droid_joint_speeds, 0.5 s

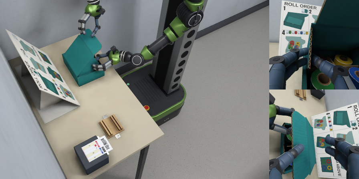R joints -15 -3 112 24 -104 3, 497 -17 237, 58 49 -65, 76 -2 65, 43, tips 0 -29 145, 12 31 146, -12 30 146. L joints -9 -8 63 122 -50 -44, 526 75 111, 98 -17 -6, -17 -99 0, 0, tips 0 -4 141, 12 -19 146, -12 -19 145. Torso joints 829. Base. Camera 879 905 1152, -35 -46 -82, -84 54 6

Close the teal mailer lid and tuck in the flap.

[-0.01, -0.05, -0.21, -0.02, 0.23, -0.09, 0.63, 0.000, -0.005, 0.001, 0.000, 0.000, 0.000, 0.000, 0.000, 0.000, -0.01, 0.00, 0.01, 0.00, 0.02, 0.01, 1.00, 0.000, 0.024, 0.016, 0.000, -0.024, 0.009, 0.000, -0.022, 0.010, 0.000, 0.000, 0.000, 0.000]
